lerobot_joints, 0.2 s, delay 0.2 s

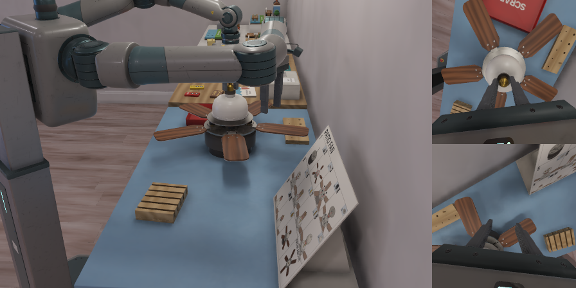R joints 96 59 -91 98 -87 94 121, 606 -402 258, 0 0 -100, -99 -15 0, 66. L joints 111 -13 -120 60 -53 73 132, 642 -163 263, -1 0 -100, 94 -33 0, 35. Torso joints 714. Base. Camera -435 -1312 771, 59 68 -43, 75 -66 -1
{"right_j1.pos": 96.3, "right_j2.pos": 58.5, "right_j3.pos": -91.1, "right_j4.pos": 98.1, "right_j5.pos": -86.5, "right_j6.pos": 93.6, "right_j7.pos": 121.1, "right_grip.pos": 51, "left_j1.pos": 111.3, "left_j2.pos": -13.0, "left_j3.pos": -120.2, "left_j4.pos": 60.1, "left_j5.pos": -52.8, "left_j6.pos": 72.9, "left_j7.pos": 132.3, "left_grip.pos": 27, "t1.pos": 714.1, "forward.pos": 0.0, "left.pos": 0.0, "turn_left.pos": 0.0}

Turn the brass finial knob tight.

{"right_j1.pos": 96.3, "right_j2.pos": 58.5, "right_j3.pos": -91.1, "right_j4.pos": 98.1, "right_j5.pos": -86.5, "right_j6.pos": 93.6, "right_j7.pos": 121.2, "right_grip.pos": 51, "left_j1.pos": 112.1, "left_j2.pos": -13.5, "left_j3.pos": -122.0, "left_j4.pos": 59.9, "left_j5.pos": -50.7, "left_j6.pos": 72.1, "left_j7.pos": 144.5, "left_grip.pos": 0, "t1.pos": 714.0, "forward.pos": 0.0, "left.pos": 0.1, "turn_left.pos": 0.0}
